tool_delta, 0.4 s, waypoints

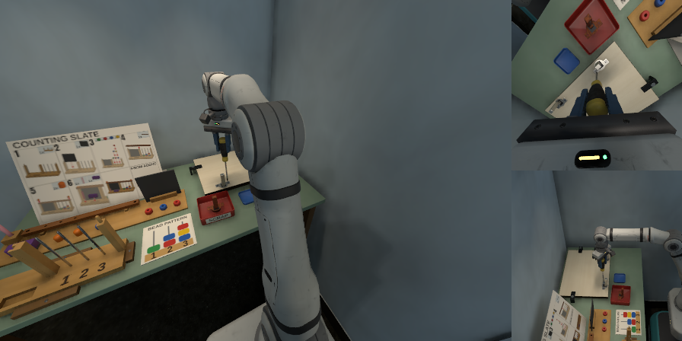R -126 313 592, 0 100 0, -97 0 23, 31. Base. Camera 515, 0 58 82, 100 0 0

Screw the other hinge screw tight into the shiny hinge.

R501500500499500393469 B500500500
